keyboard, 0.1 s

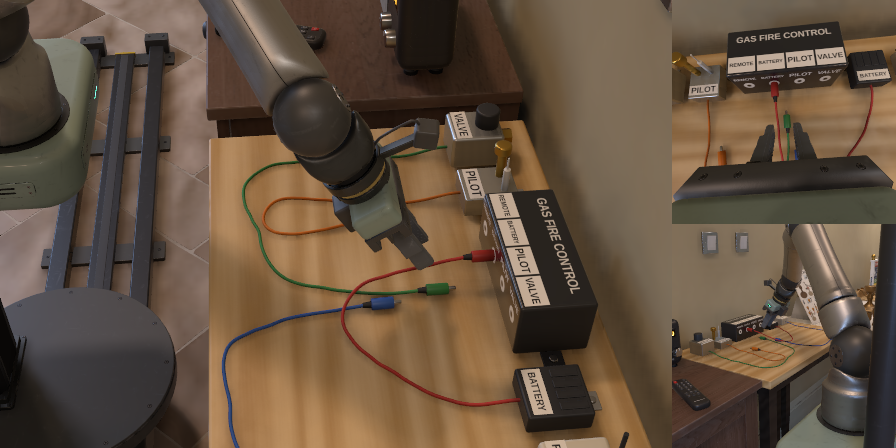R 93 764 780, 52 85 5, 10 0 -100, 26. Base. Camera 838, 0 68 73, 100 0 0

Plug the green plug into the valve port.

> a6 f1 s2
